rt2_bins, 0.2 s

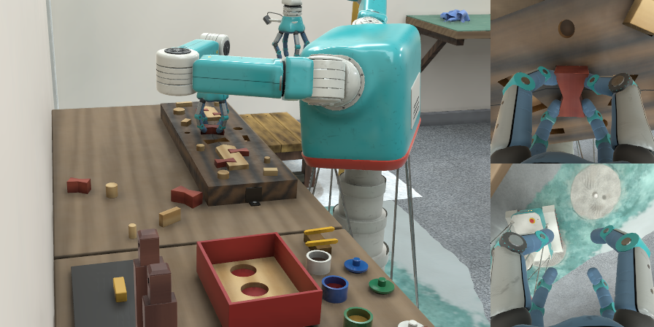R 341 -382 181, -1 -1 -100, -79 -61 2, 60, tips 0 -36 123, 36 0 123, 0 37 123, -37 0 124. L 422 81 65, 0 3 -100, 90 -43 -1, 37, tips 0 24 123, 27 0 123, 0 -26 123, -23 0 122. Base. Camera -213 1623 599, 31 -88 -36, -94 -34 3

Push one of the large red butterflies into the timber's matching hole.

0 128 128 128 128 128 128 134 128 128 128 128 128 128 128 128 128 128 128 128 128 128 126 128 128 128 211 128 128 128 128 128 128 128 128 128 128 128 128 128 128 128
